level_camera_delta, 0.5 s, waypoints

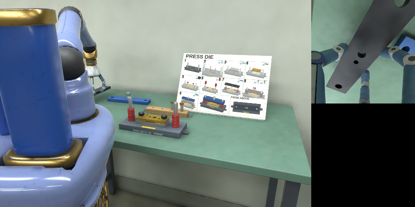R -357 412 1367, 1 100 -2, 89 -2 -45, 61, tips 0 -38 148, 28 25 145, -32 24 146. Base. Camera 469, -1 34 94, 100 3 0

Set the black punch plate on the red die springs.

R616434363501559499486t500545477i497466492m505469492 B500500500
